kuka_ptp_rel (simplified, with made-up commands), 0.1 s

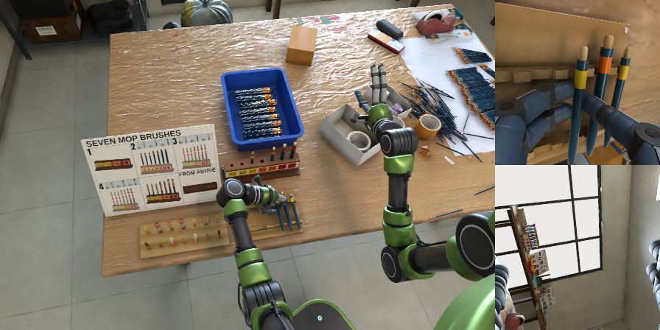R joints 25 5 131 0 -70 0, 598 -462 1159, 88 -41 26, -23 11 97, 126, tips 0 -75 146, 12 74 147, -12 74 147. L joints -19 26 63 68 -94 87, 529 -107 800, -18 -43 -88, -36 -81 47, 5, tips 0 12 145, 12 -10 146, -12 -10 147. Torso joints 583. Base. Camera 195 296 1912, 41 -32 -85, -57 -82 3

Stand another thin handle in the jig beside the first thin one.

L: PTP_REL {A1 0.29, A2 -1.14, A3 3.52, A4 -0.47, A5 0.70, A6 -0.43}
L: GRIP(0.0)
